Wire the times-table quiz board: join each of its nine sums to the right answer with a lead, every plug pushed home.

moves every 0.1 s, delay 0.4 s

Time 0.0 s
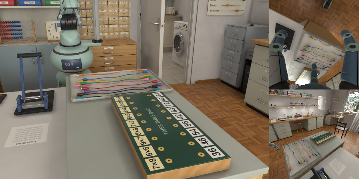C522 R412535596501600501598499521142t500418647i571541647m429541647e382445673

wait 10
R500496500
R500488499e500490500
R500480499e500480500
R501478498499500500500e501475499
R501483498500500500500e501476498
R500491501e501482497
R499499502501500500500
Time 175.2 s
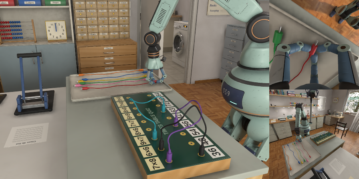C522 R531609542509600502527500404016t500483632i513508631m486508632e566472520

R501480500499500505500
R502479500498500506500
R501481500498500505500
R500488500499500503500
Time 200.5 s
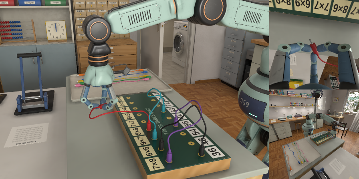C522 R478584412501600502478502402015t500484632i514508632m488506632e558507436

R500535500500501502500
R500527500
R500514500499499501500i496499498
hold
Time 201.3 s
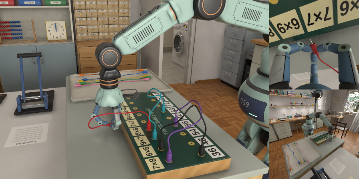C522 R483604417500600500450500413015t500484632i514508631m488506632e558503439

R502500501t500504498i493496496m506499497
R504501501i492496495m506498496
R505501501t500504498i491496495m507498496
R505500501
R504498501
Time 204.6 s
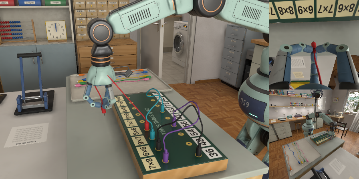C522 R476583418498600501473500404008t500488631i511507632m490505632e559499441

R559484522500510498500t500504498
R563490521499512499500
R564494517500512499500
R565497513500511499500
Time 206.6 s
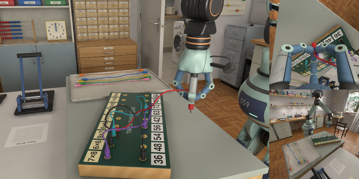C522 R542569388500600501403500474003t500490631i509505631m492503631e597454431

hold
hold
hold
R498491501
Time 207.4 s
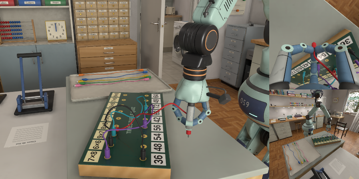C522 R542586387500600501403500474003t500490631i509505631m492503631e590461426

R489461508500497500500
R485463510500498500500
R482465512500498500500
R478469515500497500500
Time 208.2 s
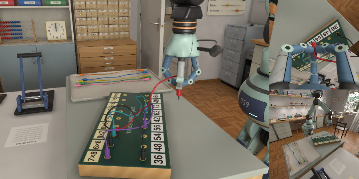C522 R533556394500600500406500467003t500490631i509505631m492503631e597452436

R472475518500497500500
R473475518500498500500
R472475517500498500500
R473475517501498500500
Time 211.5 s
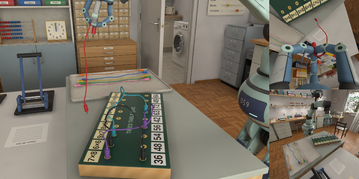C522 R468523446473596497419475447003t500490631i509505631m492503631e572469457

R507520480500498495500
R508520478500498495500
R509519477500498495500
R509518476500498494500
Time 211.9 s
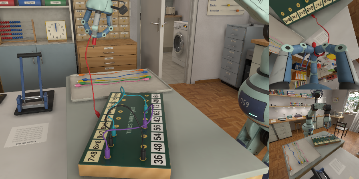C522 R468534446478598498419480444003t500490631i509505631m492503631e569473456

R510518477501498494500
R511518476501498494500
R513517476501498494500
R514517475501497494500
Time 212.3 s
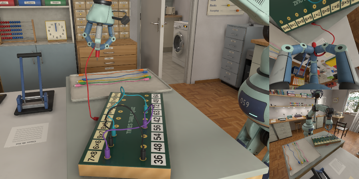C522 R472543436485599498420487442003t500490631i509505631m492503631e567477452

R515516475500497495500
R515516476500498497500
R513513479500498498500
R510510484
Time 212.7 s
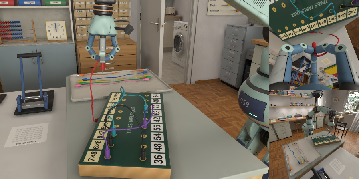C522 R477550426495600499421495439003t500490631i509505631m492503631e565481446

R505506491500499500500
R502502497
R500500500
hold
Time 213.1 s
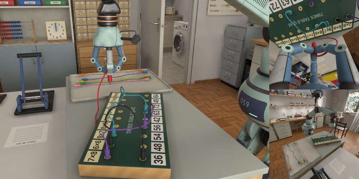C522 R484557416500600500423500436003t500490631i509505631m492503631e566482441

R499501500
R493505500
R485511500
R478518500499500503500
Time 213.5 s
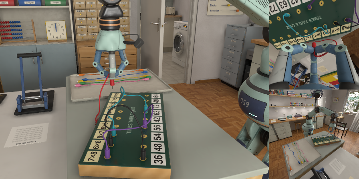C522 R485559413500600500424500436003t500490631i509505631m492503631e567481440

R474523499498500506500
R479527499499500505500
R488532499
R499533499501500498500
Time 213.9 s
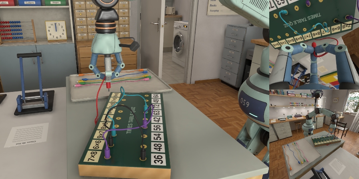C522 R481562413499600500424499436003t500490631i509505631m492503631e564486440

R509529498501500495500
R520520497501500496500
R526513497
R522510498
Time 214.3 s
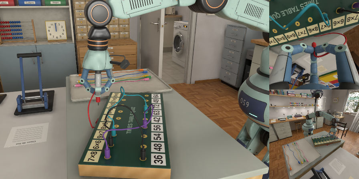C522 R474575413495600499424495436003t500490631i509505631m492503631e560498439

R514513499
R505509500500500499500
R501503500
hold
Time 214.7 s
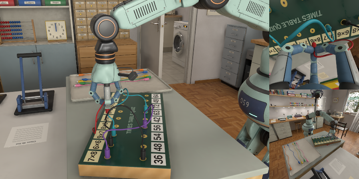C522 R481583412499600500423499436003t500490631i509505631m492503631e561495438

hold
R506503498
R510506496
R509507496
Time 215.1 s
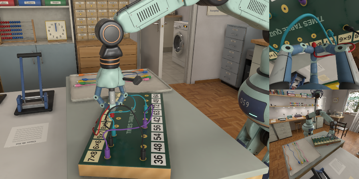C522 R485586412500600500423500436003t500490631i509505631m492503631e562492438

R504508498
R501506500
hold
R500500500
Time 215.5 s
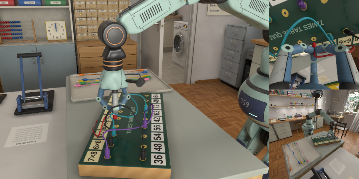C522 R487588411500600500423500436003t500490631i509505631m492503631e563491437

hold
hold
R499502500
R499504501
R499505501
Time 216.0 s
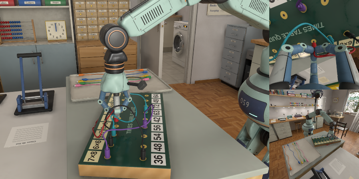C522 R488590411500600500423500436003t500490631i509505631m492503631e563491437

R499504501
R499504500
R500505500
R502504500
R503502500
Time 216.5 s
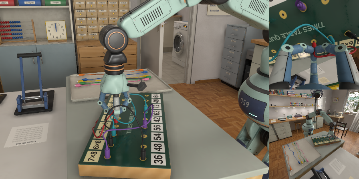C522 R488591411500600500423500436003t500490631i509505631m492503631e563492437

hold
hold
R500501500
hold
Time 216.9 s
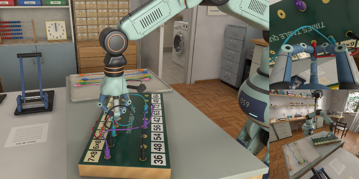C522 R488592411500600500423500436003t500490631i509505631m492503631e562492437

Rt500506496i491495493m510495493
R500504500t500509494i487493489m514493489
R500507500t500510494i486492489
R500509500
R500509500
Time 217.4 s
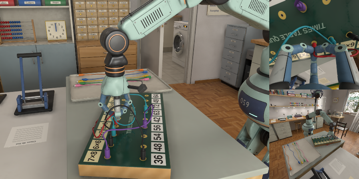C522 R488592411500600500423500436003t500490631i509505631m492504631e563492437

R501510500t500509494
R500511500i487493490m513493490
R500511500
R501514500
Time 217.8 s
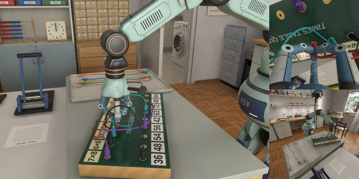C522 R488594411500600500423500436003t500491631i509505631m492504631e562493437

Ri486492489m514492489
Rt500511493i484491488m516491487
R501509499t500513491i481489485m519490484
R501505499t500514491i480489484m520489483
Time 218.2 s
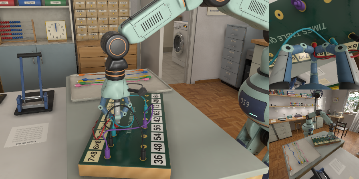C522 R488595411499600500423499436003t500491630i509505631m492504631e562493437

R501502499t500514490i480488483
R501500499i481489483
Rt500512491i483490485m518490485
Rt500510493i485491488m516492488
Rt500508494i487493490m513493490
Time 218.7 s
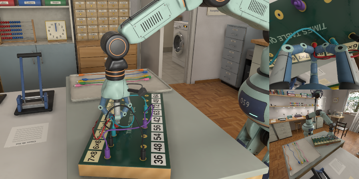C522 R488595411500600500423500436003t500491630i509505631m492504631e562493437

Rt500507495i489494492m511494492
Rt500505497i492495495m509496495
R505501499500499500500t500504498i493496496m507496496
R509501498500498500500i494497496m506497496
R514502497500496499500t500503499i495497497m506497497
R518503497500496499500t500501500i497497498m506497497
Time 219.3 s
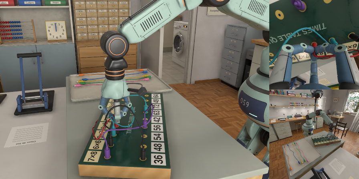C522 R488595411500600500423500436003t500491631i509505632m492504632e562493437

R521504496501496499500i499499499
R523506496501495499500t500497502i502501501m509494497
R525507495500495498500t500498501i501500500m514490494
R526508495500495497500t500501499i497497497m521486490
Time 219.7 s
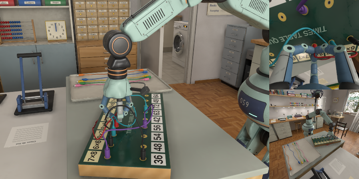C522 R490594411499600499426499433003t500494630i506504631m486508635e563490437

R527510495500495497500t500507495i490494492m533479482
R528510494500495496500t500513490i483490484m545473470
R530511494501495495500t500516487i481488479m552470460
R531511494501495495500t500514488i482487480m554470458
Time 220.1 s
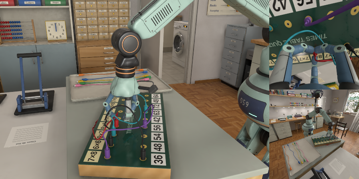C522 R496593410497600500430498428019t500492632i507505632m470519640e567483436

R533511494501495495500i484486481
R533511494501495495500t500511491i488485485
R518500495500495498500t500493504i508502506m500504504
R514501498499495498500i508502506
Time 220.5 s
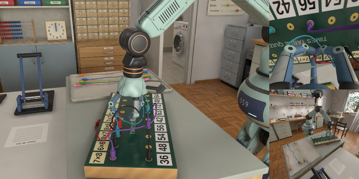C522 R501592409496600500435497424018t500497629i500507628m464519641e570479436

R509501499t500494504m500505503
Rt500495503i505500502
R500500500500501500500t500494504i504496501
Rt500494504m502502499
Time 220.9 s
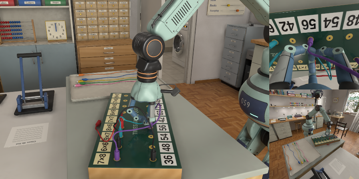C522 R512595407499600500440500420000t500496628i499507627m490498630e573475434

Rt500494504m502502500
Rm502502500
hold
R501501502500500500500
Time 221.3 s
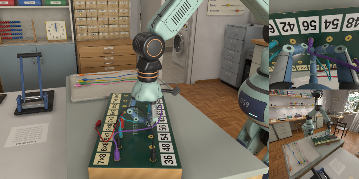C522 R513595407500600500442499418004t500491632i508507632m490503633e573474434

R499501506500499500500
R497504507500498500500
R497508505500498500500
R499510503500498500500t500502499
R501509501500498500500t500503498
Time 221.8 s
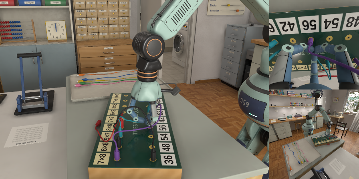C522 R512595407499600500442499418004t500490633i509505633m492505633e573474435

R503507500500498500500t500503498
R506504500
R509501500500498500500
R512500500
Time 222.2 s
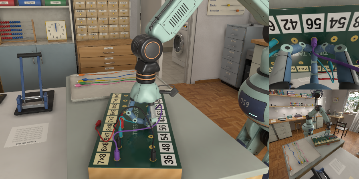C522 R511597409500600500445499417006t500487635i509505633m492505633e572476435

R515501501501498500500
R518501501501498499500
R521501501500498499500
R522501500500497499500i504494500
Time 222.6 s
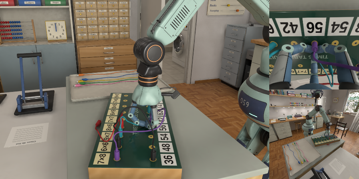C522 R513599409499600499447499415004t500490633i507506632m492505633e572476435

R520500501i508490501m500500499
R520501503501497499500t500501499i508486500
R519502503500497500500m510496496
R519503501500497499500i501495499m515492493
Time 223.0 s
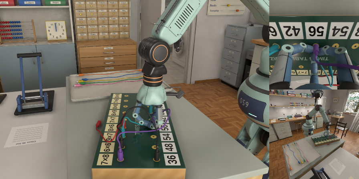C522 R518599410499600500449499414007t500489633i502513631m491505633e574473435

R521504501i500498500m520489491
R522504501501498498500m525488488
R517500499500497500500i499501500m523492487
R513499499500497500500i499502500m516497491
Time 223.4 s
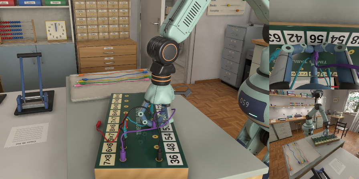C522 R523598410499600500453499412015t500490633i510503633m478512637e577469435

R508500498i499502500m511500494
R505501499i499502500m511501494
Rm510501495
Ri500501500m510502495
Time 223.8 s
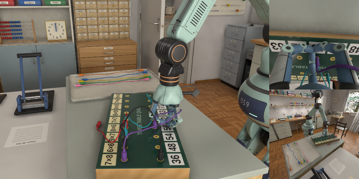C522 R530599412500600500455500411005t500490632i511501633m489499632e579467435

Rm510503495
R501496498m509504496
R499490499501498501500m509504496
R497485499m508504496
